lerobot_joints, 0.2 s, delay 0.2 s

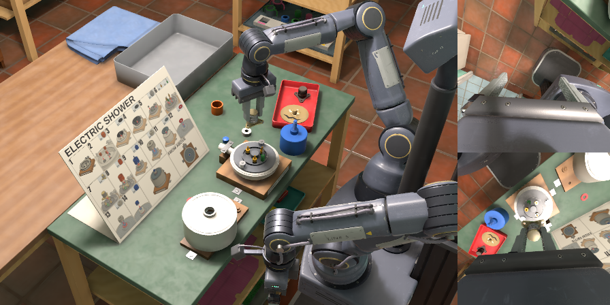R joints -5 36 49 81 -39 91 -95, 431 -21 216, 0 0 -100, 47 88 0, 29. L joints 17 -37 -20 135 -30 70 -2, 129 370 113, 0 0 -100, 42 -91 0, 110. Torso joints 416. Base. Camera -177 1031 1277, 39 -59 -71, -84 -55 0
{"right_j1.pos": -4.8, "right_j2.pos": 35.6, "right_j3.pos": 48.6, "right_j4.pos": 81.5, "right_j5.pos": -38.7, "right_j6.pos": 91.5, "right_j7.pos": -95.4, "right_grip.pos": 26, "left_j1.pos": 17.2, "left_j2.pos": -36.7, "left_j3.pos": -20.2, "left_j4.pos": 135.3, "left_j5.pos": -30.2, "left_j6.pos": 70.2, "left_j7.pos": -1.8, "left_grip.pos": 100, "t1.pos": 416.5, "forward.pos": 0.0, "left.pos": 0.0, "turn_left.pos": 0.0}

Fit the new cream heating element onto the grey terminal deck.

{"right_j1.pos": 0.3, "right_j2.pos": 40.4, "right_j3.pos": 52.9, "right_j4.pos": 92.9, "right_j5.pos": -44.4, "right_j6.pos": 82.4, "right_j7.pos": -116.6, "right_grip.pos": 0, "left_j1.pos": 17.2, "left_j2.pos": -36.8, "left_j3.pos": -20.1, "left_j4.pos": 135.3, "left_j5.pos": -30.2, "left_j6.pos": 70.2, "left_j7.pos": -1.8, "left_grip.pos": 100, "t1.pos": 416.2, "forward.pos": 0.1, "left.pos": 0.1, "turn_left.pos": 0.0}
